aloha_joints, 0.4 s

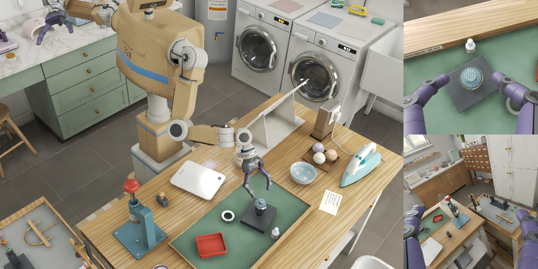R joints 66 72 -14 139 -56 12 -131, 359 -185 619, 56 79 -27, 71 -62 -33, 126, tips 0 -74 146, 0 74 147. L joints 30 7 106 109 21 -74 26, 69 719 169, 16 61 -78, 97 -25 0, 59, tips 0 38 146, 0 -38 146. Torso joints 714. Base. Camera 971 1247 1392, -53 -51 -67, -70 71 2
[0.522, 0.122, 1.846, 1.905, 0.367, -1.290, 0.459, 0.47, 0.000, 0.038, 0.146, 0.000, -0.038, 0.146, 1.144, 1.252, -0.247, 2.431, -0.977, 0.216, -2.284, 1.00, 0.000, -0.074, 0.146, 0.000, 0.074, 0.147, 0.714, 0.000, 0.000, 0.000]

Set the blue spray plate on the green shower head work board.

[0.590, 0.175, 1.963, 1.777, 0.253, -1.181, 0.427, 0.36, 0.000, 0.030, 0.146, 0.000, -0.031, 0.146, 1.150, 1.251, -0.248, 2.430, -0.980, 0.218, -2.282, 1.00, 0.000, -0.074, 0.146, 0.000, 0.074, 0.147, 0.713, 0.000, 0.000, 0.000]
